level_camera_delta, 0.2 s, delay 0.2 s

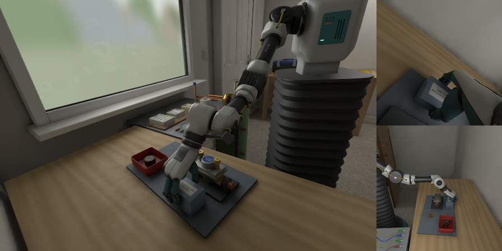R -41 372 373, 0 100 0, -72 0 -70, 54, tips 15 9 125, 24 78 125, 6 78 125, -10 40 61, -21 39 55. Base. Camera 412, -3 40 92, 100 8 0

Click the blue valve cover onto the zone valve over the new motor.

R500495500500500500485t502534494i499483497m499484495r500500497l500501497 B500500500
